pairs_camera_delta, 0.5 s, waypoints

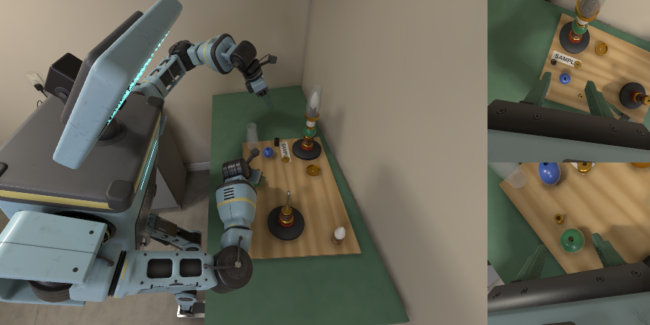R 41 53 959, 32 14 94, 89 30 -35, 77. L 98 -245 922, 48 55 69, 16 72 -68, 58. Base. Camera 1598, -8 -67 -74

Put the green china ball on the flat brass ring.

R: position x=+14 y=+13 z=+35 rotation rx=+0.1 ry=+0.1 rz=+0.1 | L: position x=+0 y=+0 z=+0 | base forward=+0 left=+0 turn_left=+0.0
